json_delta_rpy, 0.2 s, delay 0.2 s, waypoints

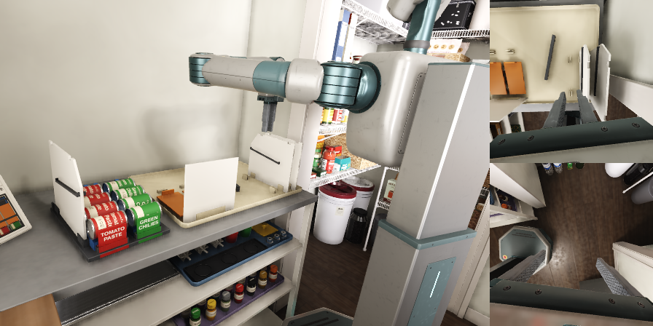R 278 -498 142, 0 0 -100, 0 -100 0, 128. L 519 181 272, 0 0 -100, 44 -90 0, 28. Base. Camera -527 752 467, 87 -40 -29, -39 -92 10

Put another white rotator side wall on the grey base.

{"right": {"position": {"x": -0.1, "y": 0.8, "z": 0.1}, "rotation": {"roll": 0.0, "pitch": -0.1, "yaw": 0.0}}, "left": {"position": {"x": 12.8, "y": -47.3, "z": -14.7}, "rotation": {"roll": -0.5, "pitch": -0.3, "yaw": -6.9}}, "base": {"forward": 0.0, "left": -0.1, "turn_left": 0.0}}
